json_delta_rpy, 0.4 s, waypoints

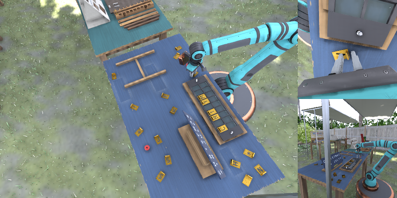R 280 -142 873, 0 0 -100, 99 15 0, 24. Base. Camera 905 352 1918, -22 -44 -87, -80 60 -10

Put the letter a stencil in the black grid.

{"arm": {"position": {"x": -0.6, "y": 0.0, "z": -2.0}, "rotation": {"roll": -0.1, "pitch": 0.0, "yaw": -0.1}}}
